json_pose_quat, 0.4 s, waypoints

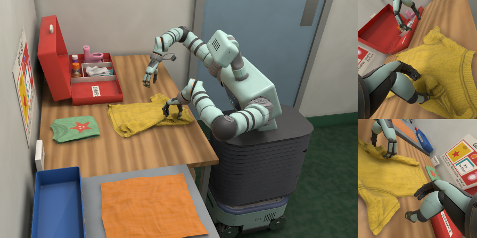R 562 -185 870, 0 0 -100, 75 66 0, 42, tips 12 12 104, 18 66 105, 3 67 105. L 505 36 813, 0 0 -100, -74 68 0, 43, tips 12 -11 104, 18 -67 105, 3 -67 105. Base. Camera 917 1317 1671, -27 -79 -55, -96 28 7
{"right": {"position": [0.562, -0.185, 0.870], "rotation": [0.000, 0.411, 0.912, -0.002], "gripper": 0.042, "thumb": [0.012, 0.012, 0.104], "index": [0.018, 0.066, 0.105], "middle": [0.003, 0.067, 0.105]}, "left": {"position": [0.505, 0.036, 0.813], "rotation": [0.001, 0.402, -0.916, -0.002], "gripper": 0.043, "thumb": [0.012, -0.011, 0.104], "index": [0.018, -0.067, 0.105], "middle": [0.003, -0.067, 0.105]}, "base": [0.000, 0.000, 0.000]}

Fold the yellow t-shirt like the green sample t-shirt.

{"right": {"thumb": [0.013, 0.013, 0.104], "index": [0.018, 0.065, 0.105], "middle": [0.003, 0.066, 0.105]}, "left": {"position": [0.508, 0.041, 0.844], "rotation": [0.001, 0.373, -0.928, -0.002], "gripper": 0.045, "thumb": [0.012, -0.009, 0.104], "index": [0.018, -0.069, 0.105], "middle": [0.003, -0.070, 0.105]}}
